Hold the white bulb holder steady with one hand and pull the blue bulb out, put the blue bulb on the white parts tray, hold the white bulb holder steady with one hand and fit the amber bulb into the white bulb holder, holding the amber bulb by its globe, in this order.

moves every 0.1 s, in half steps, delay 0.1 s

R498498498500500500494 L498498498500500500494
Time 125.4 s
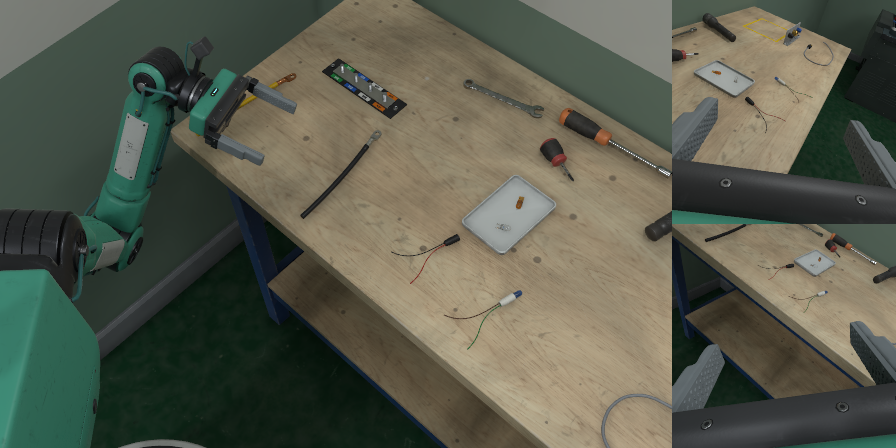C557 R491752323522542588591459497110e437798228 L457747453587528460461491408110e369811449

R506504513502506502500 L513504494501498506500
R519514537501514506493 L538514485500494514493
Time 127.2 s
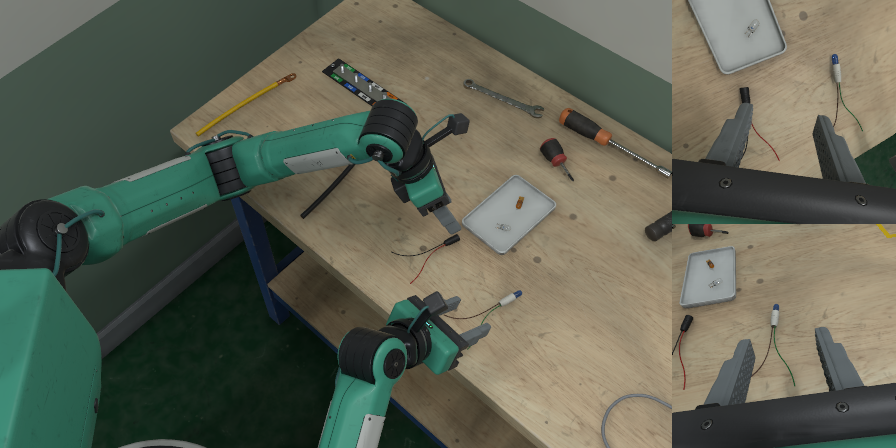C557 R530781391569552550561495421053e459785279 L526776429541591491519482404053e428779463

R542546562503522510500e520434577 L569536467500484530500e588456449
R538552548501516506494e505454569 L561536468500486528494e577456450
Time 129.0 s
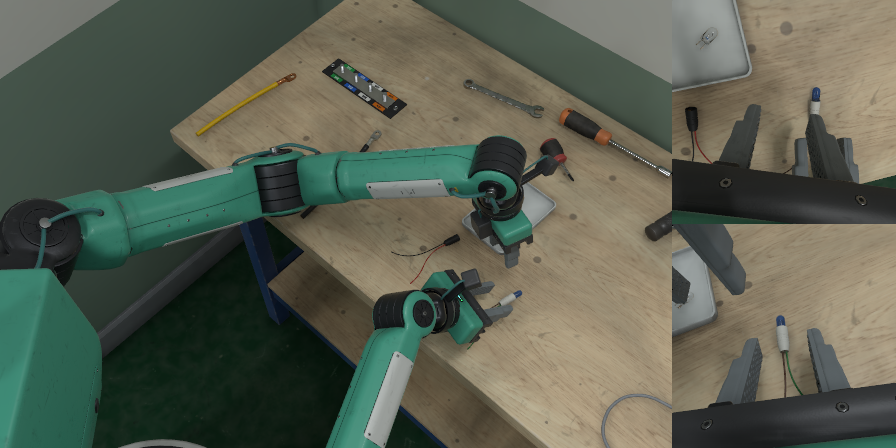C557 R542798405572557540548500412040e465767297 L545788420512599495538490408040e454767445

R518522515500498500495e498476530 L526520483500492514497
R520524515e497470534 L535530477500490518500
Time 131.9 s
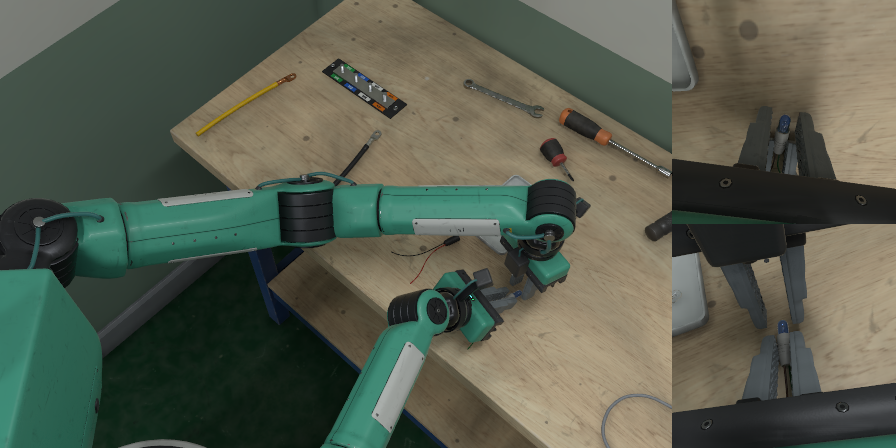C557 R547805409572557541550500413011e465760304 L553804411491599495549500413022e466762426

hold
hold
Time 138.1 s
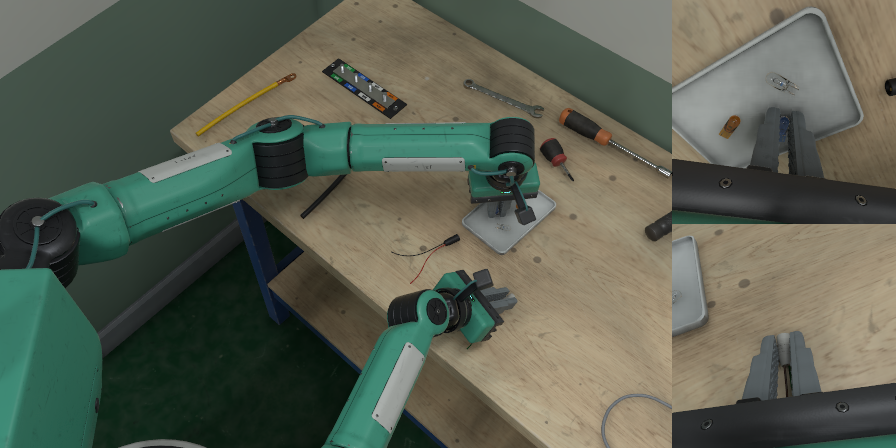C557 R547805409572556541550500413011e465760304 L547805451499599510400500493009e454756451

L496498497500500500506
hold
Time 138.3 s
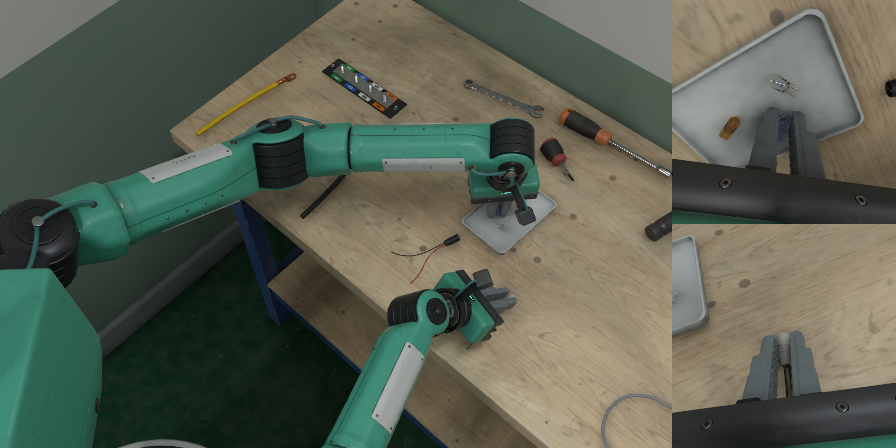C557 R547805409572556541550500413011e465760304 L547805451499599510400500493018e454756451

L498496498
hold
hold
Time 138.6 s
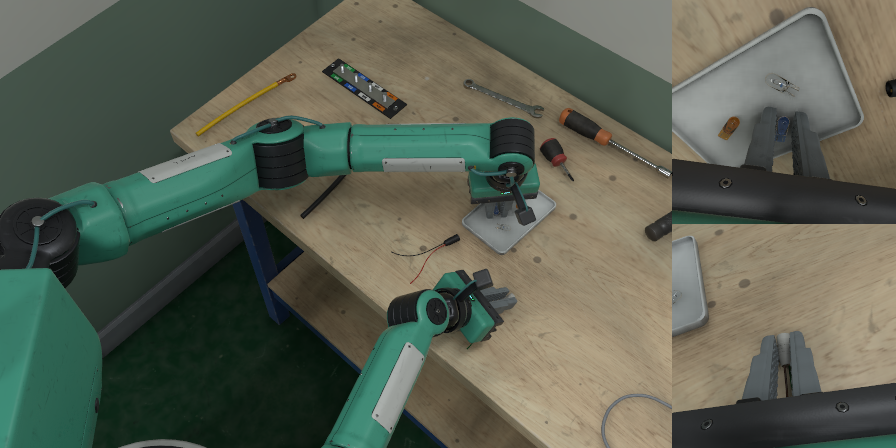C557 R547805409572556541550500413011e465760304 L547805451499599510400499493015e454756451

hold
L500474498500502498500
L504456499500508498500
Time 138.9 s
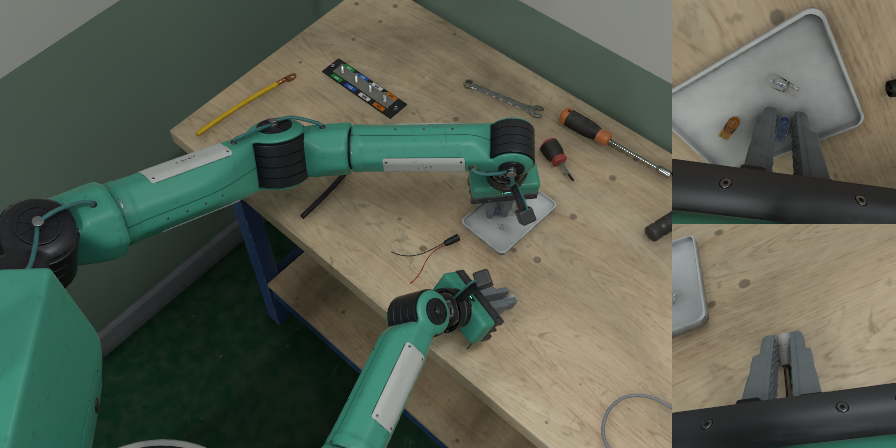C557 R547805409572556541550500413011e465760304 L547805451499599510400499493015e454756451

L510458499500518500500
L516476502500526500506
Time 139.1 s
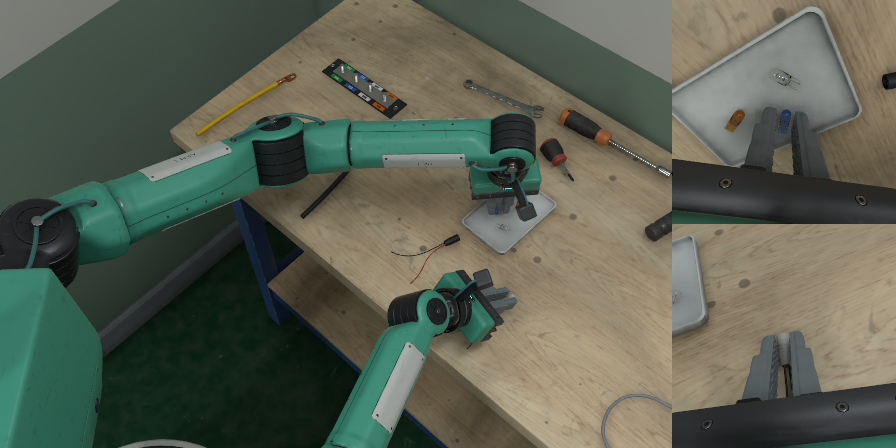C557 R547805409572556541550500413011e465760304 L548801451500599510400500496015e455754452

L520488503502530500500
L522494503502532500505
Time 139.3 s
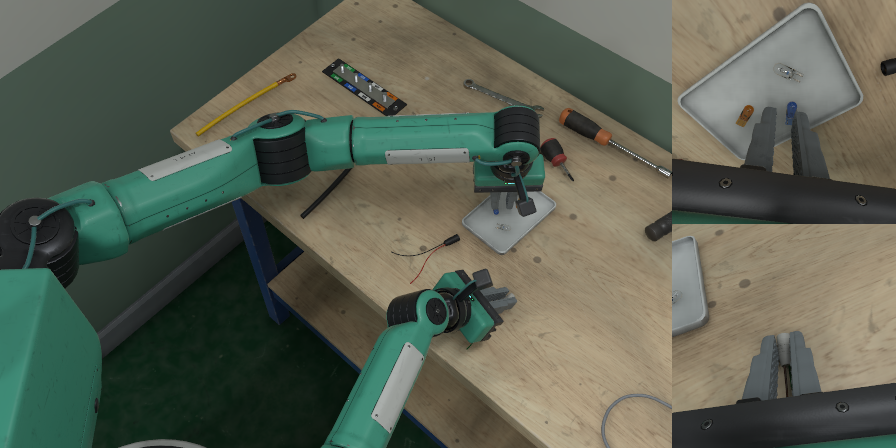C557 R547805409572556541550500413011e465760304 L550798451500600510400500505020e456752450

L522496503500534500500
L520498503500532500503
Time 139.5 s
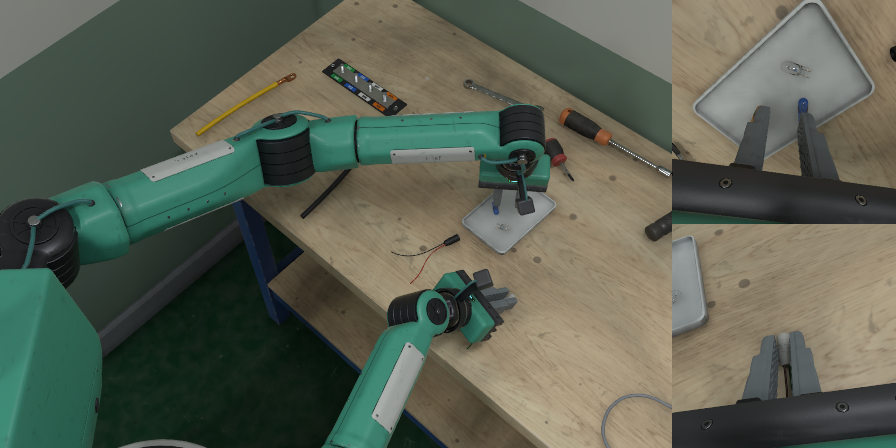C557 R547805409572556541550500413011e465760304 L552798452501599510401500516025e458750449

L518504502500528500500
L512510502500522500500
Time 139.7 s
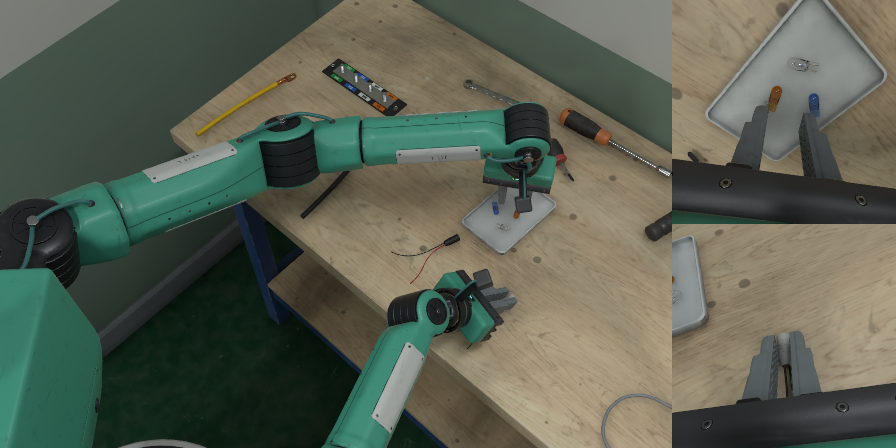C557 R547805409572556541550500413011e465760304 L555798452503599510404500528028e460749446

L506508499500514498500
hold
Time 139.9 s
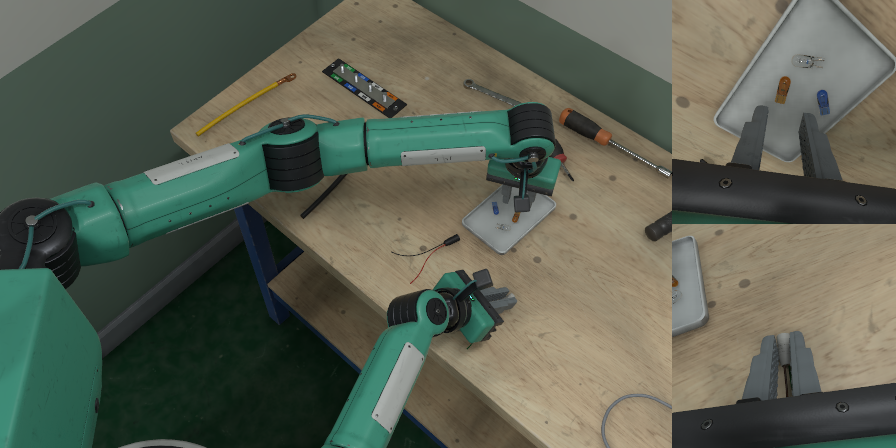C557 R547805409572556541550500413011e465760304 L557800453503600509407500536028e461749444

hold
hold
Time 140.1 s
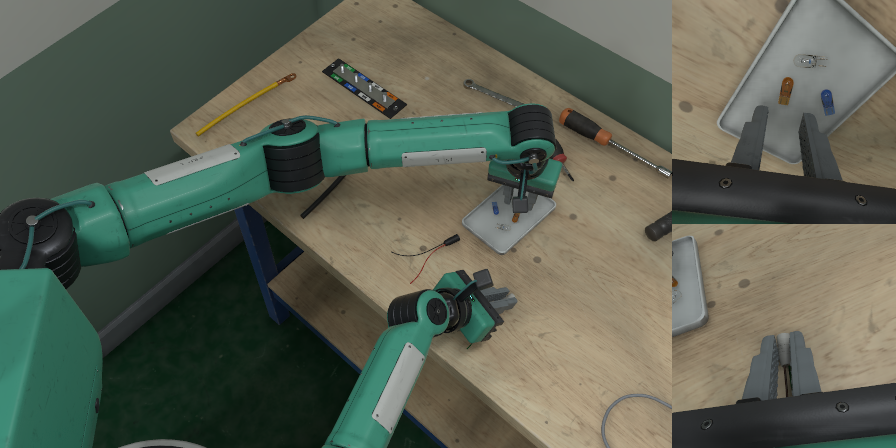C557 R547805409572556541550500413011e465760304 L557800453504599509408500539028e461749444

L491498479500502500492
R498498498 L485502460500504500488e496520499
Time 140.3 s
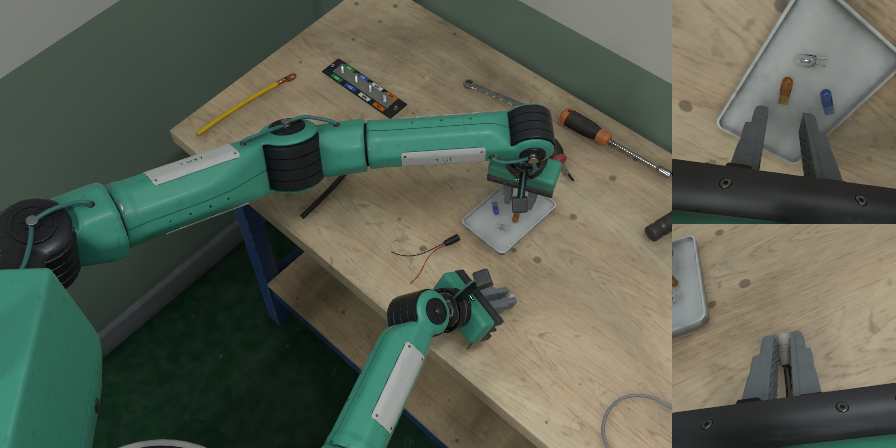C557 R547805409572556541550500413011e465760304 L557800453504599509408500538028e461749444

L485510462e499524496
L489518474500502500500
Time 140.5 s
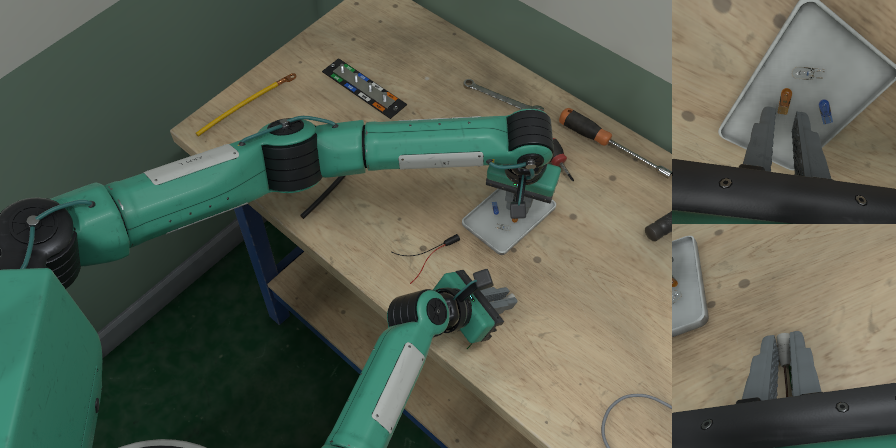C557 R547805409572556541550500413011e465760304 L556800449504599509408500540016e460751446

L494520487
L495514493
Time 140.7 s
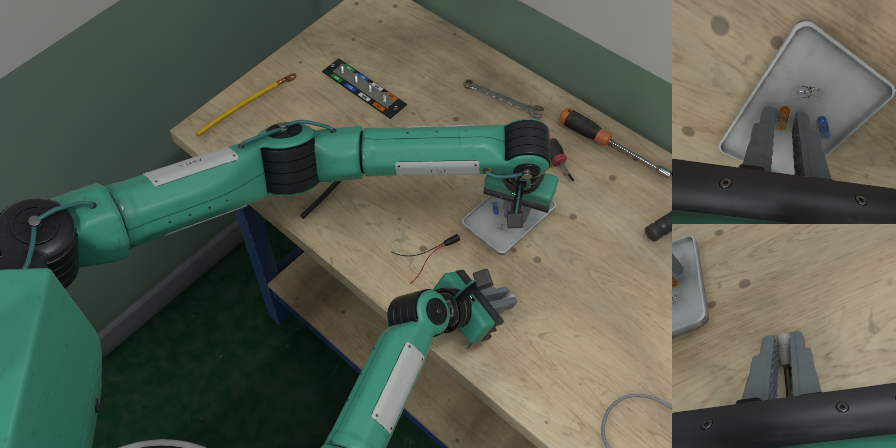C557 R547805409572556541550500413011e465760304 L555802446504599509409500540016e459753446

L496506497
hold
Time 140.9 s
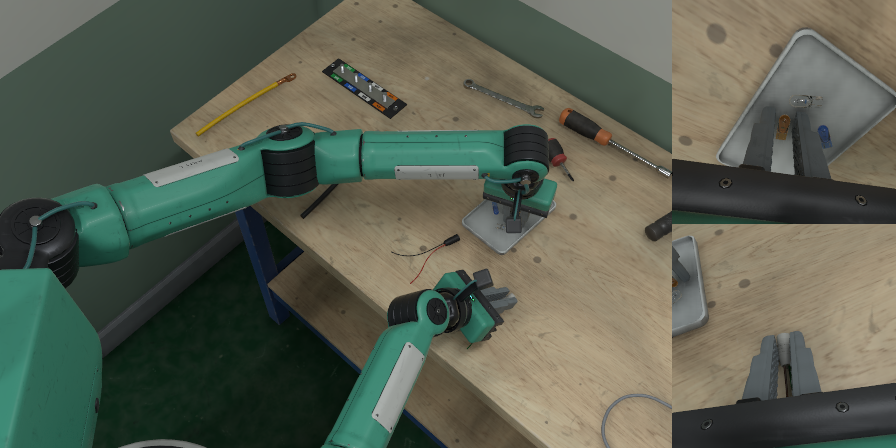C557 R547805409572556541550500413011e465760304 L555804446504599509409500541016e459754446

hold
L496496497500500500497
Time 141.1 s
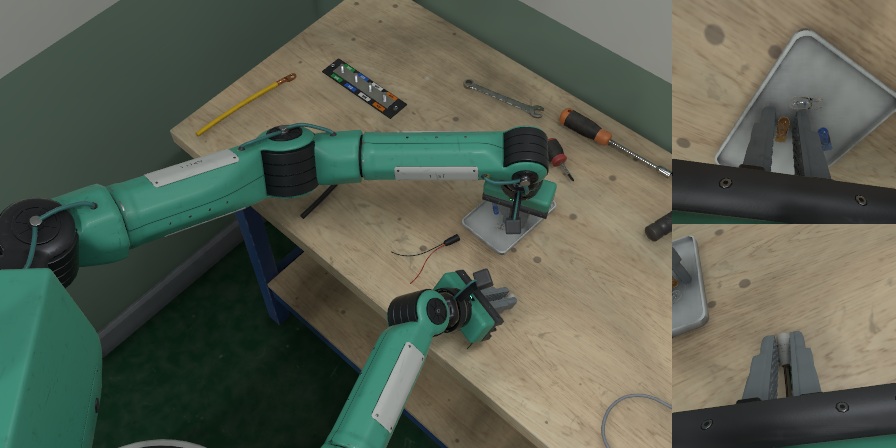C557 R547805409572556541550500413011e465760304 L555805446504599509409500541016e459754446

hold
hold
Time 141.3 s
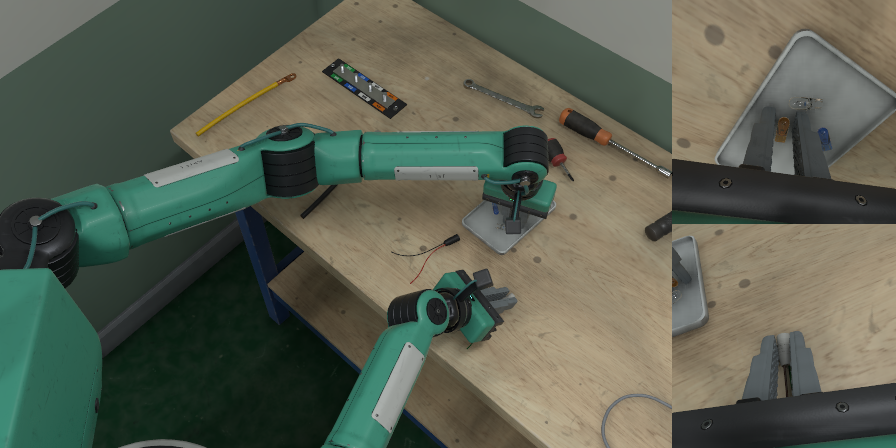C557 R547805409572556541550500413011e465760304 L555805446504599509409500541016e459754446

L498498498500500500487
hold
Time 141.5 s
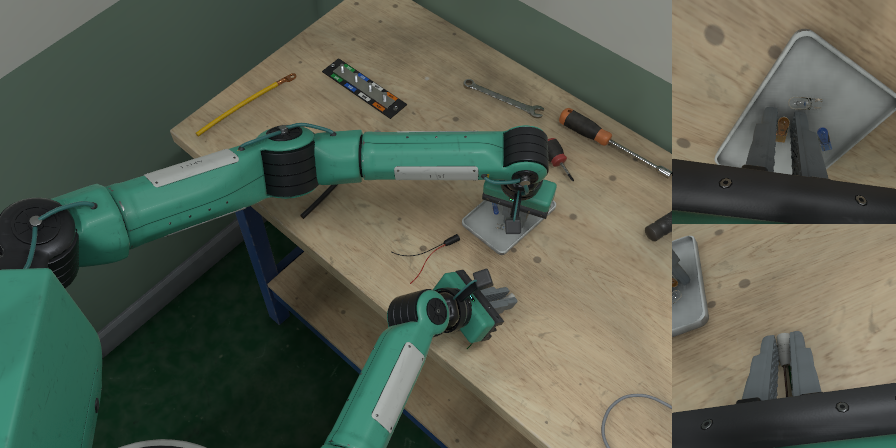C557 R547805409572556541550500413011e465760304 L555805446504599509409500541009e459754446

hold
hold
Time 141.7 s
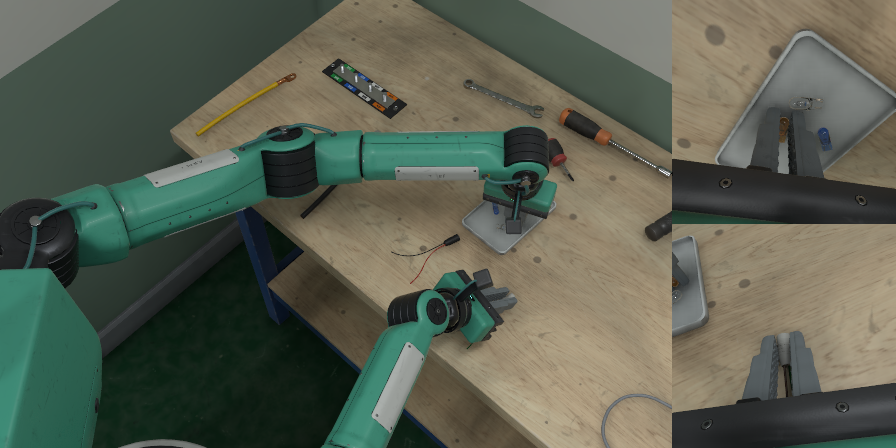C557 R547805409572556541550500413011e465760304 L555805446504599509409500541009e459754445

hold
L497474495500494500500
L497454492502486500500
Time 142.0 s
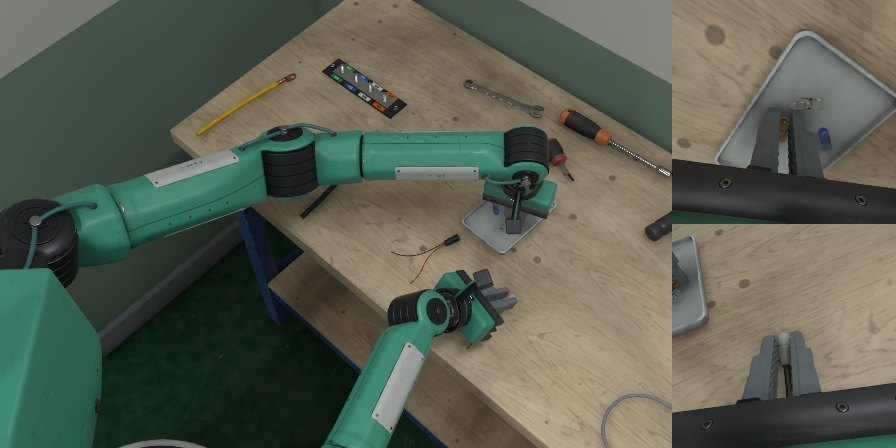C557 R547805409572556541550500413011e465760304 L555805446504599509408500540009e459754445

L498454488502474500500
L498474482500466500500
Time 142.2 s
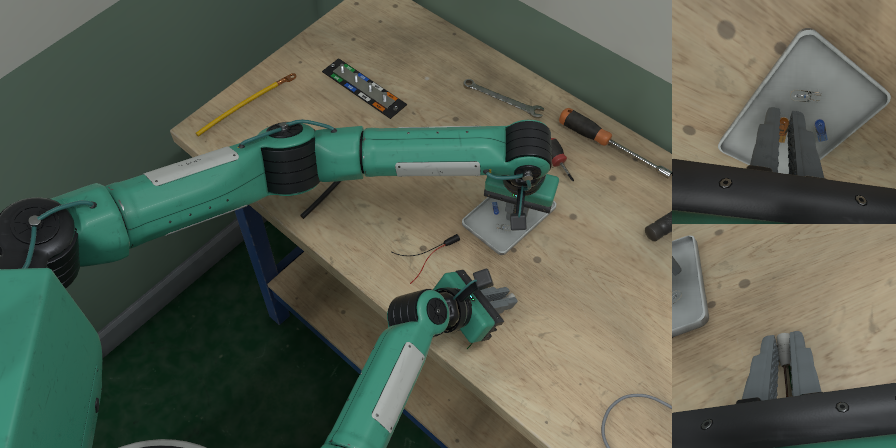C557 R547805409572556541550500413011e465760304 L555799445503599510406500534009e459752446

L498490482500462500500
L500494482500462498500
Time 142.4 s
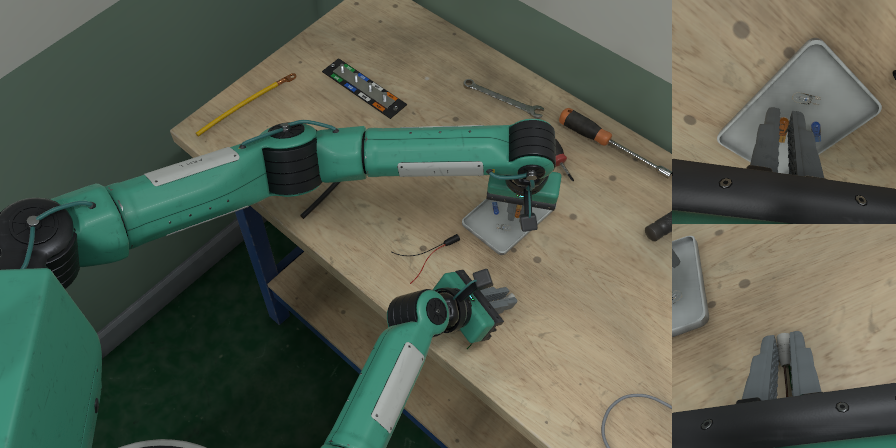C557 R547805409572556541550500413011e465760304 L555798444502599510403500525009e460751444

L498494482502460498500
L498494482502460500500
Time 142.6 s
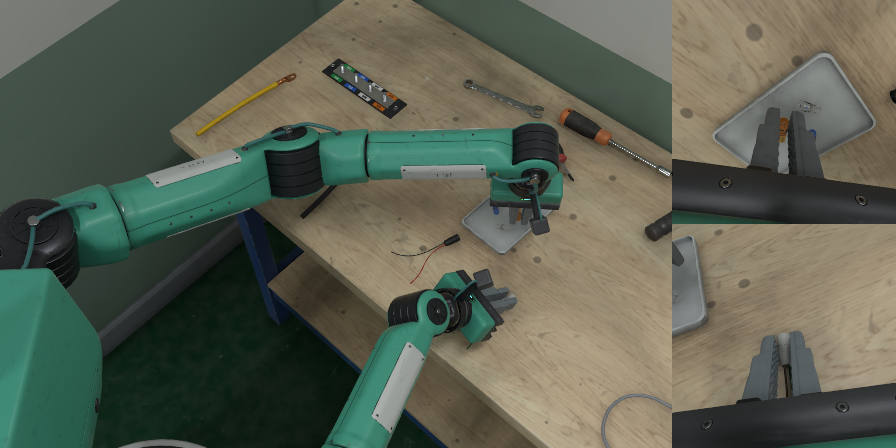C557 R547805409572556541550500413011e465760304 L555798442501599511400500508009e461751443

L499496480500462500500
L499496480500462500500
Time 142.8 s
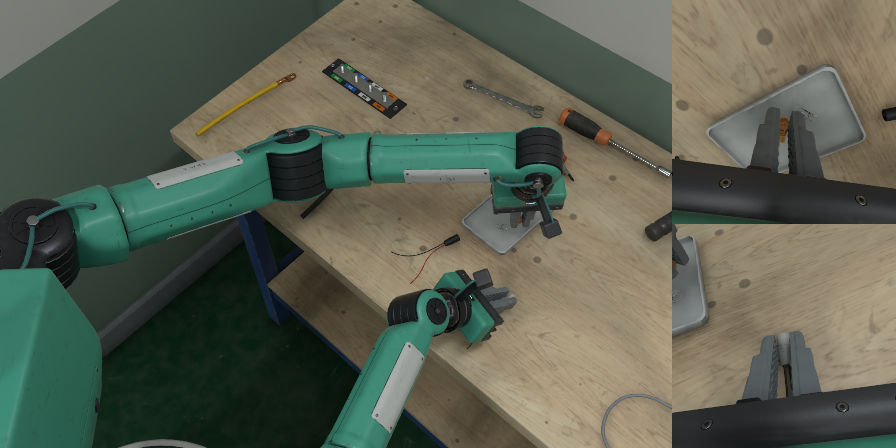C557 R547805409572556541550500413011e465760304 L555797440499599511400499493009e462751441

L497498479500460498500
L498498482500460498500
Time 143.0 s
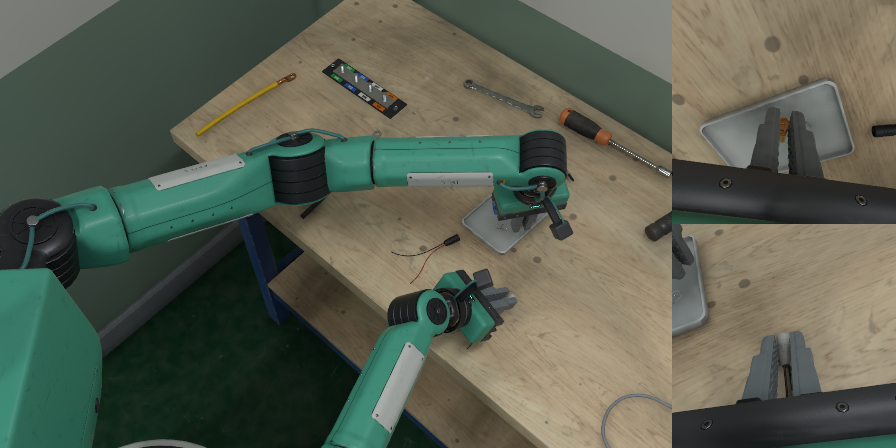C557 R547805409572556541550500413011e465760304 L556797438497599511402499479009e463751439

L496498481500462500500
L499496480502462500500
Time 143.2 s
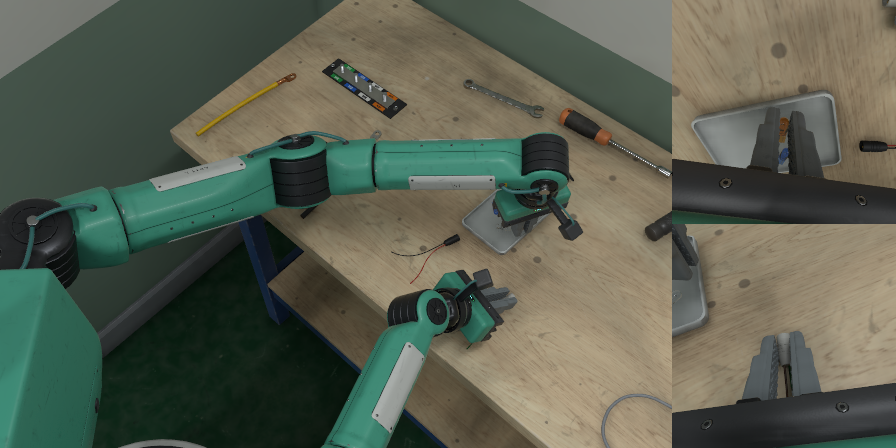C557 R547805409572556541550500413011e465760304 L556797436496599510406500465009e464751438

L499496480502460500500
L496498481500460500500
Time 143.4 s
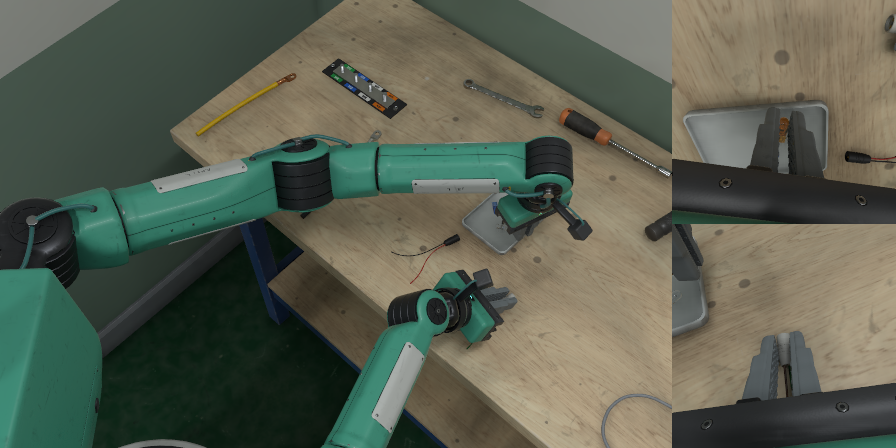C557 R547805409572556541550500413011e465760304 L556797434494599510412500452009e465750436

L497498479500462500500
L499498480500462500500
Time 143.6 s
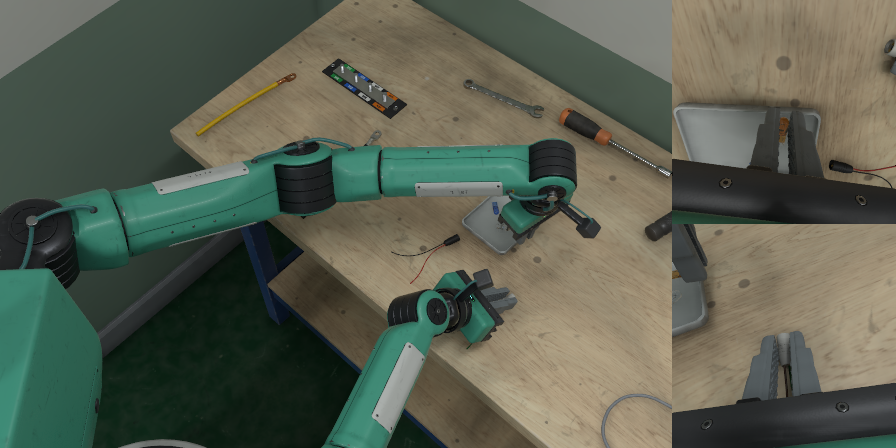C557 R547805409572556541550500413011e465760304 L556797433493599509418500443009e466750434

L499496480502462498500
L497496479502460498500
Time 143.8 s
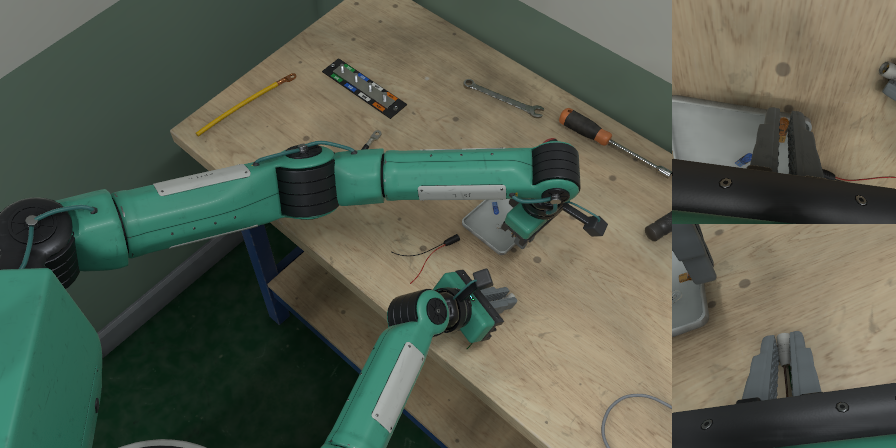C557 R547805409572556541550500413011e465760304 L556797431491599508429499429009e467750432

L497496479500460500500e512500469
L499496480500462500500
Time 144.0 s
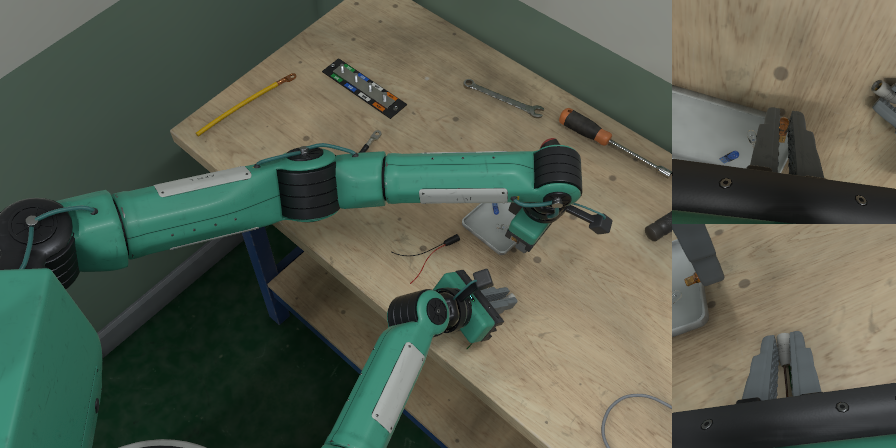C557 R547805409572556541550500413011e465760304 L556797429491599507440500420009e468750431

L499498480500462500500
L497498479502462500500
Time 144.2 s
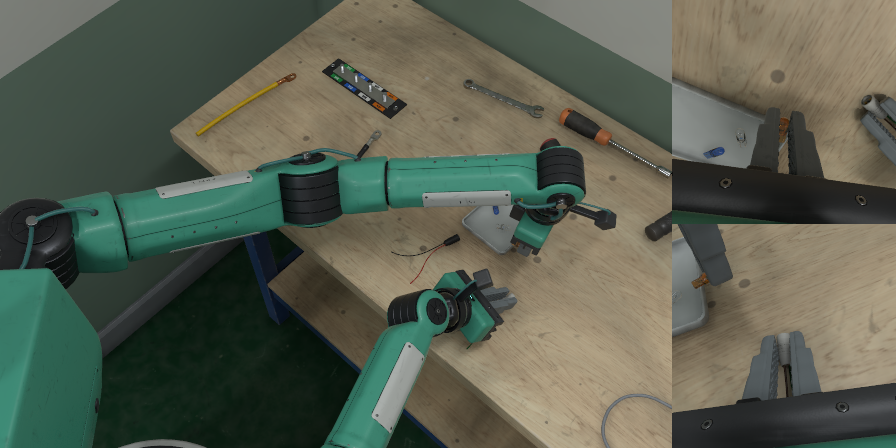C557 R547805409572556541550500413011e465760304 L557797427489599506452500412009e468750429

L496496481500460500500
L499496480500460500500
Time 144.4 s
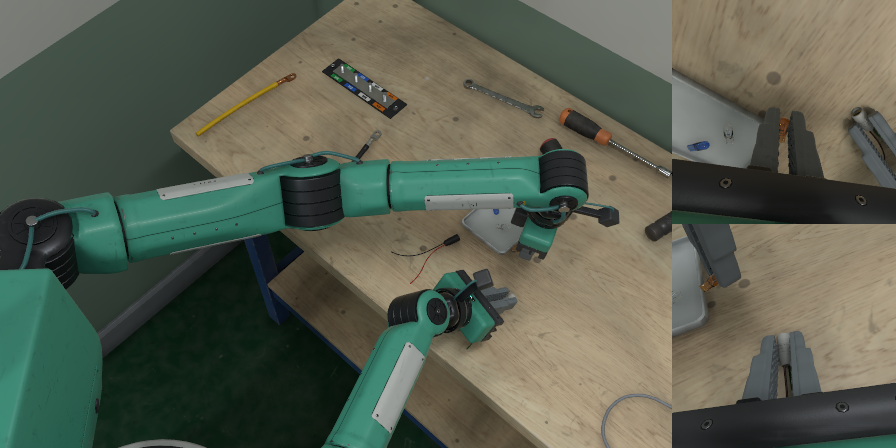C557 R547805409572556541550500413011e465760304 L557797425488599504465500406009e469750427

L499496480500460500500
L499498478500462500500
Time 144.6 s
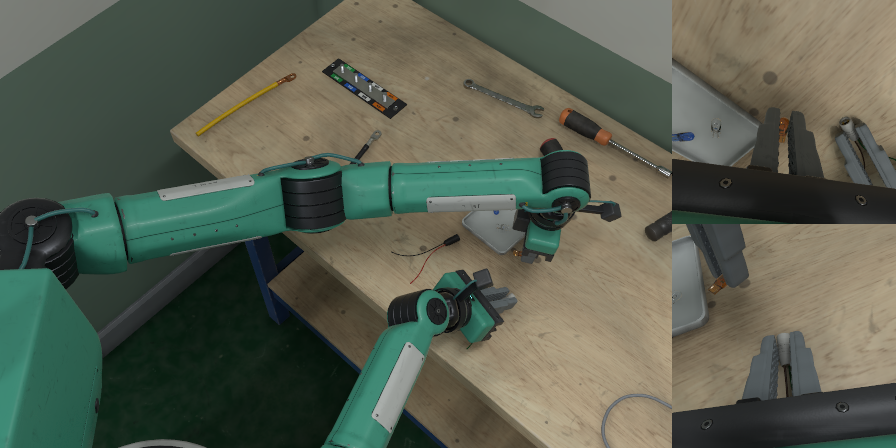C557 R547805409572556541550500413011e465760304 L557797423488599502479500402009e470750425

L497498479500462498500
L497496479500462498500
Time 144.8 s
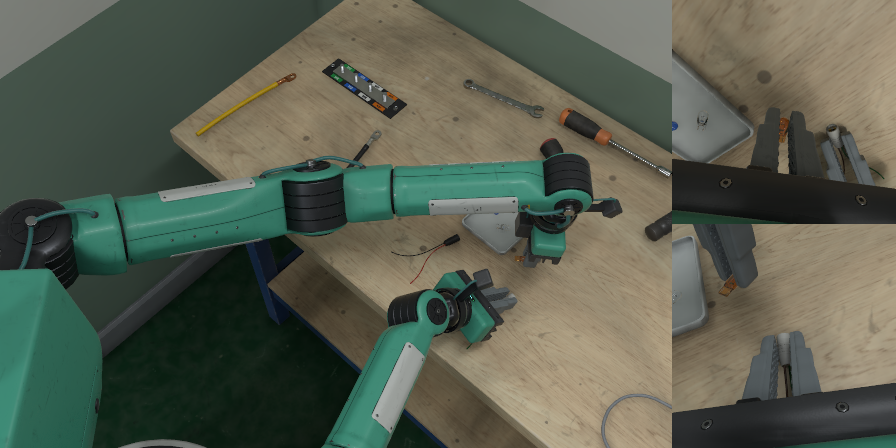C557 R547805409572556541550500413011e465760304 L557797422487599501490500401009e470749424

L497498479500460500500
L499498480500460500500
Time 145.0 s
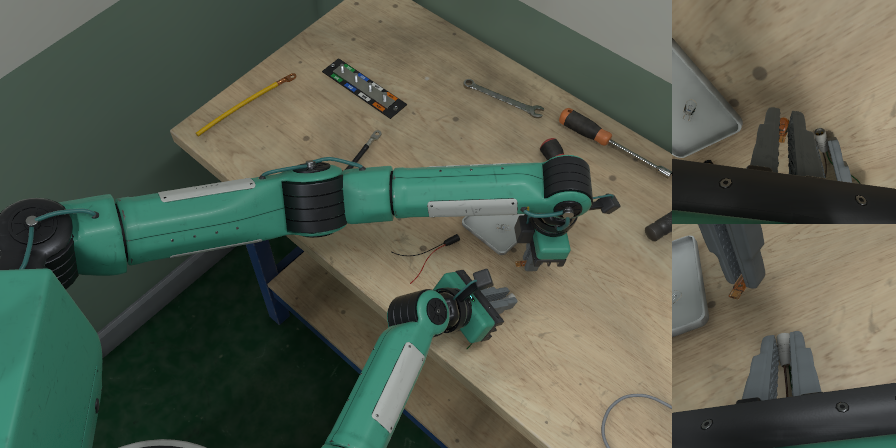C557 R547805409572556541550500413011e465760304 L557797419488599499507500400009e470750424

L499500478500462500500
L497502479500462500500
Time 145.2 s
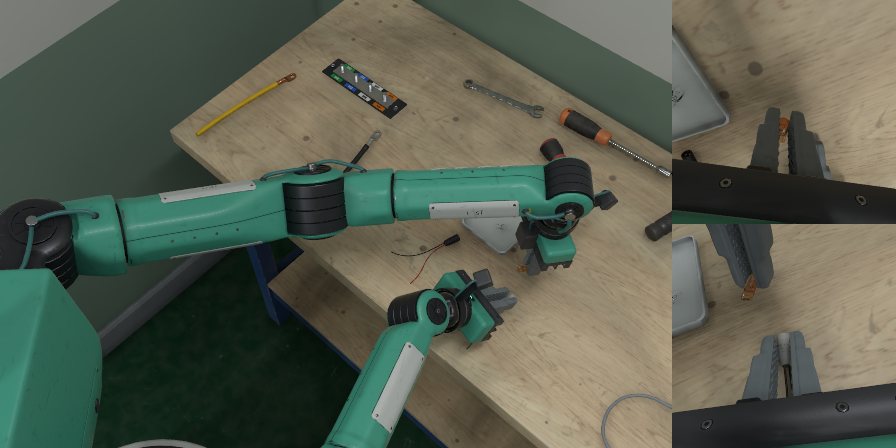C557 R547805409572556541550500413011e465760304 L558797417488599497522500402009e471750423

L495508479500462500500
L495516479500464500500
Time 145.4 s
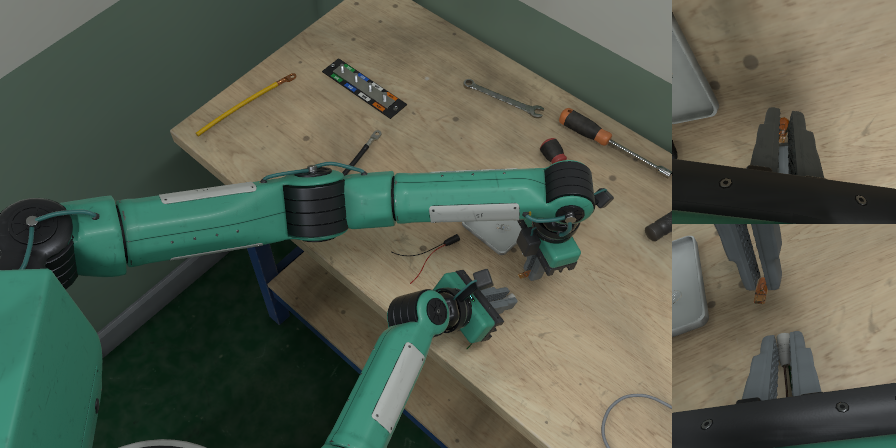C557 R547805409572556541550500413011e465760304 L558798415488599495535500406009e471751422

L492528485500476500500
L491534489500488500500
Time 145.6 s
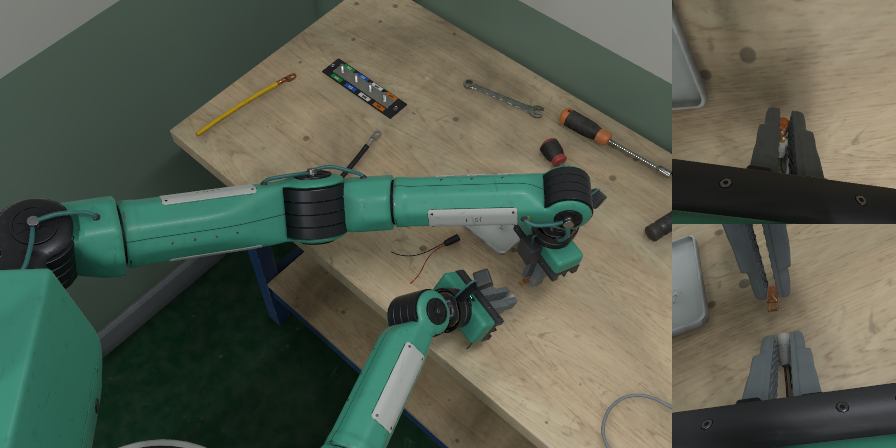C557 R547805409572556541550500413011e465760304 L558800413489599494546500411009e470752422

L493524495
hold
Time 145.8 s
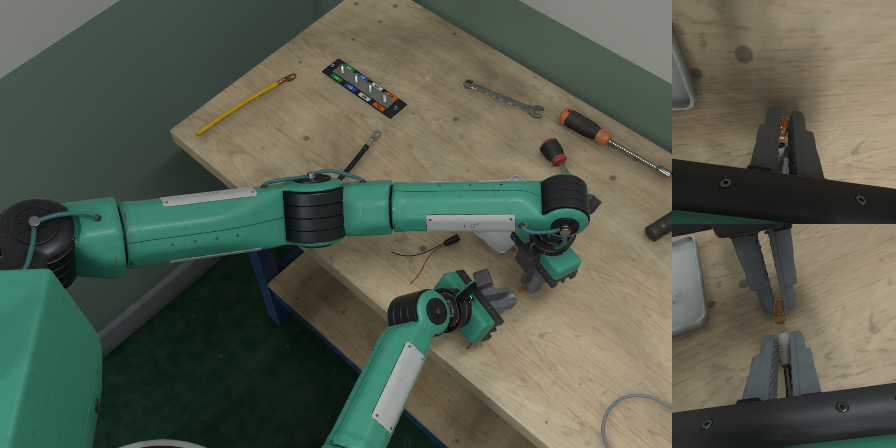C557 R547805409572556541550500413011e465760304 L557804413489599494549500413009e470755422

hold
hold
hold
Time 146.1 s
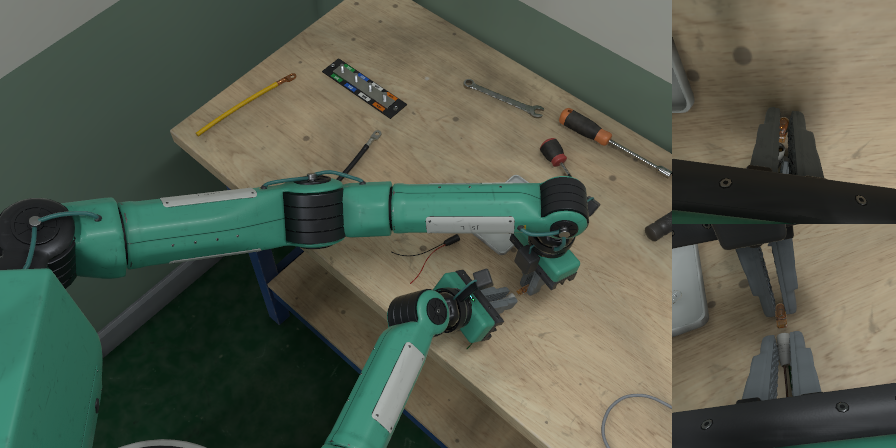C557 R547805409572556541550500413011e465760304 L557805413489599493549500413009e469755422

L492498497
L491498495
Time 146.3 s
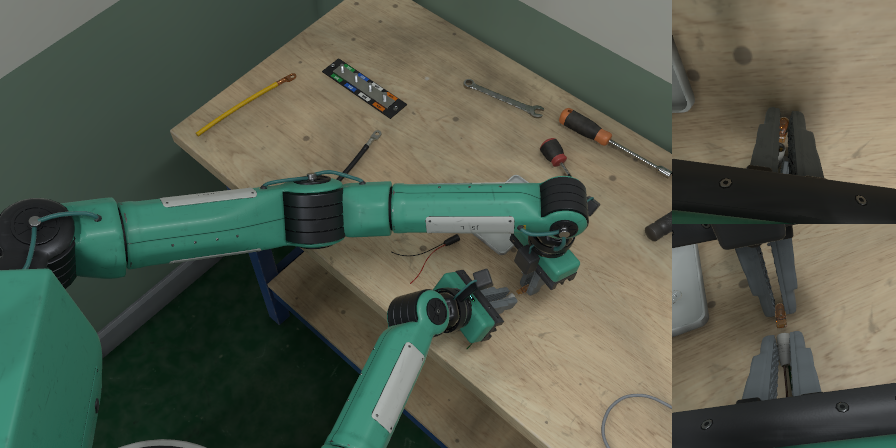C557 R547805409572556541550500413011e465760304 L557805413489599493549500413009e469755422

L489498492
L489498492e499510492
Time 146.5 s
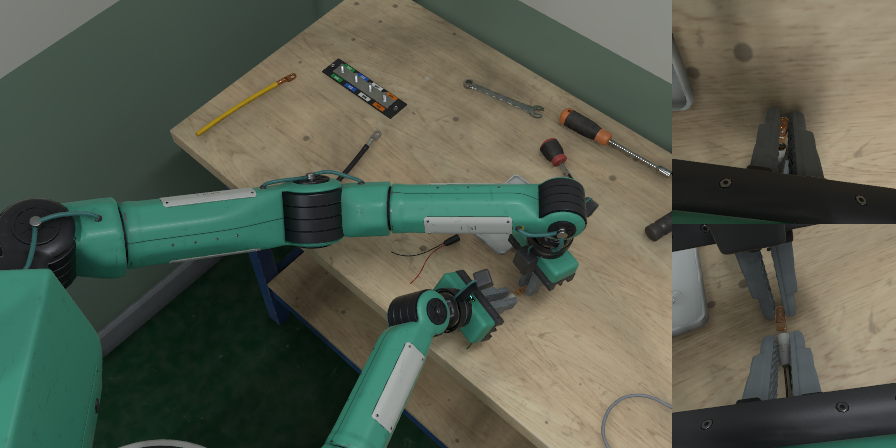C557 R547805409572556541550500413011e465760304 L556805412489599494549500413009e469756423

L489498492
L491498493
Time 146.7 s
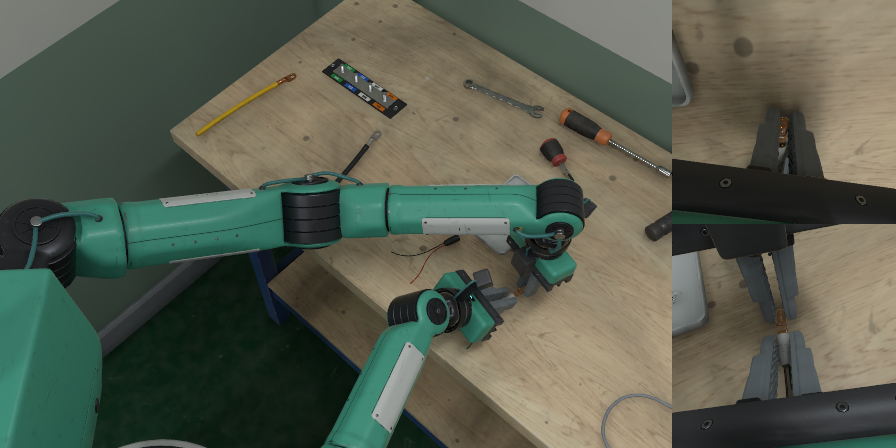C557 R547805409572556541550500413011e465760304 L555805412489599493549500413009e468758423

L491496495
L491498495
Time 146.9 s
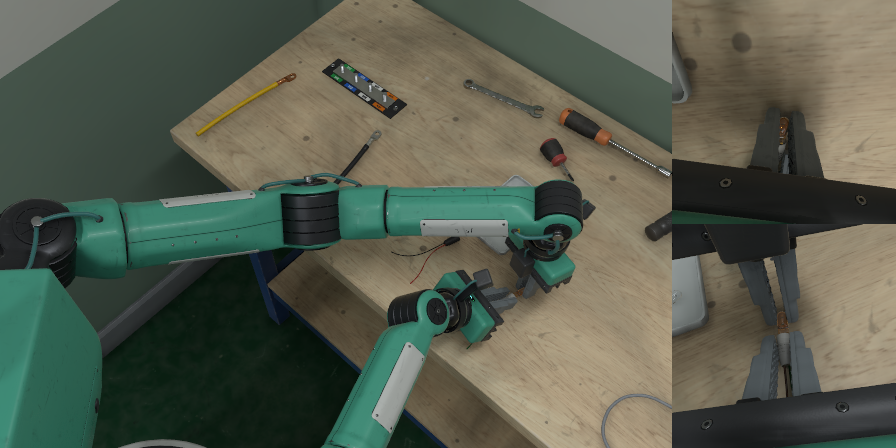C557 R547805409572556541550500413011e465760304 L555805411489599494549500413009e468759423

hold
hold
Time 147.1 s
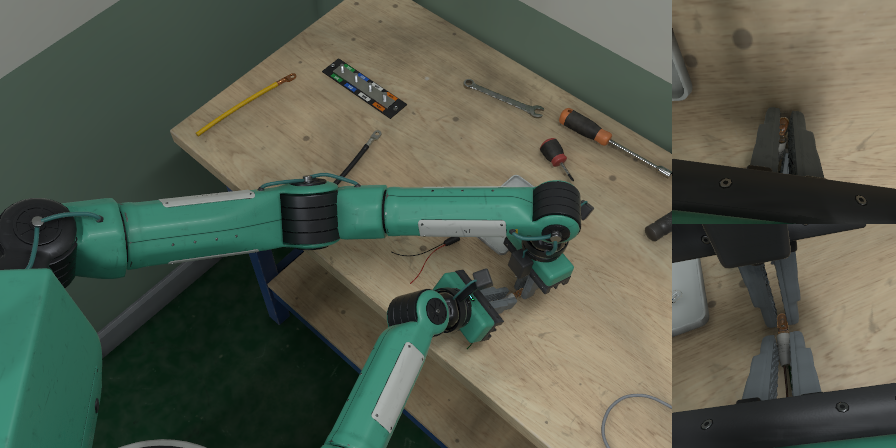C557 R547805409572557541550500413011e465760304 L554805411489599494549500413009e467760424

hold
L491496495
L485496492
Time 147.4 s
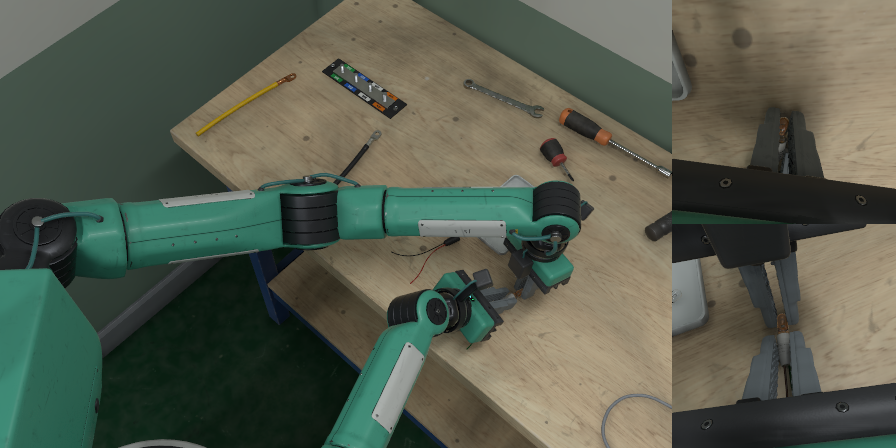C557 R547805409572557541550500413011e465760304 L554805411489599494549500413009e467760424

L481496489
L482498487
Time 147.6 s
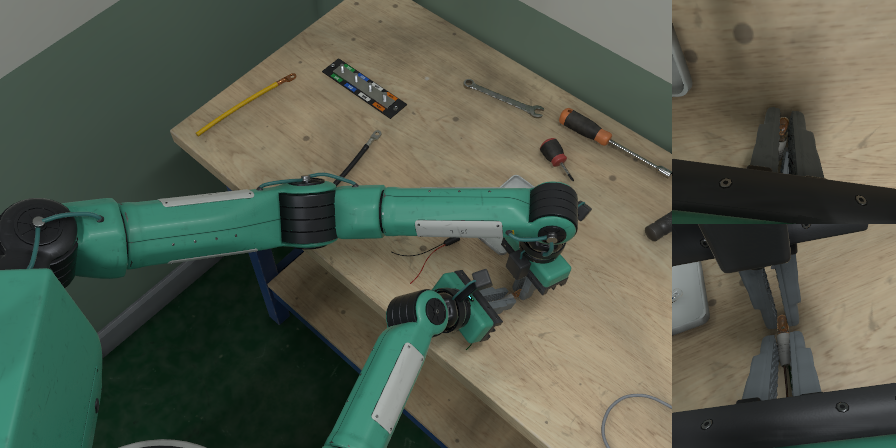C557 R547805409571557541550500413011e465760303 L554805411490599494549500413009e466761425

L482498487
L482500485
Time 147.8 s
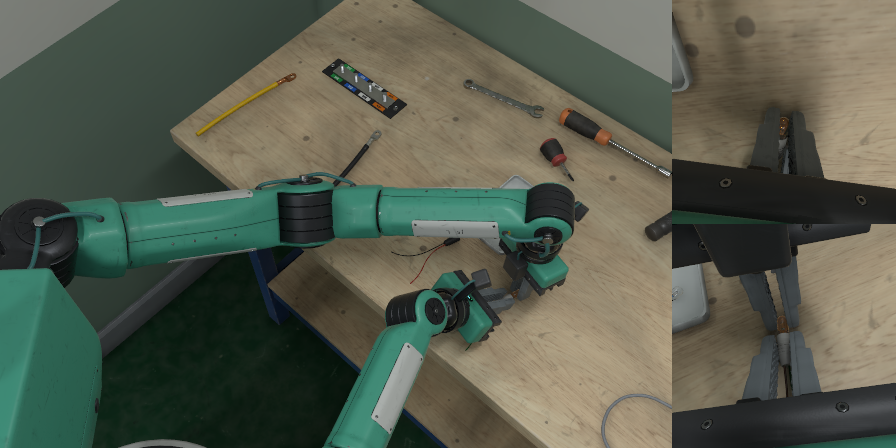C557 R546805409571557541550500413011e465760303 L553805410491599494549500413009e466762426

L484498488
hold
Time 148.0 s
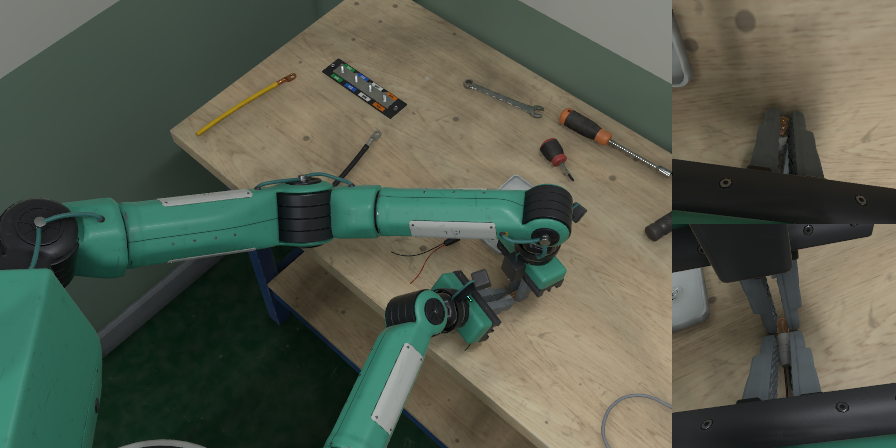C557 R546805409571558541550500413011e465760303 L552805410491599495549500413009e465763427

hold
hold
L487500488497500506500
